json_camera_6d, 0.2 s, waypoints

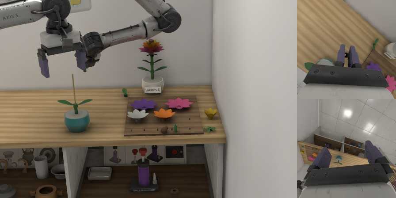R -233 -85 1336, 3 92 39, -86 23 -46, 94. L -282 -153 2132, -33 42 84, 87 -22 45, 12. Base. Camera 927, -3 -92 -39
{"right": {"position": [-0.233, -0.085, 1.336], "rotation": [0.516, 0.317, -0.796, -0.856, 0.227, -0.465], "gripper": 0.094}, "left": {"position": [-0.282, -0.153, 2.132], "rotation": [-0.373, -0.879, 0.296, 0.867, -0.218, 0.448], "gripper": 0.012}, "base": [0.000, 0.000, 0.000]}

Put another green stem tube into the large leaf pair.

{"right": {"position": [-0.233, -0.085, 1.336], "rotation": [0.516, 0.317, -0.796, -0.856, 0.227, -0.465], "gripper": 0.094}, "left": {"position": [-0.293, -0.165, 2.081], "rotation": [-0.371, -0.881, 0.294, 0.868, -0.217, 0.446], "gripper": 0.000}, "base": [0.000, 0.000, 0.000]}
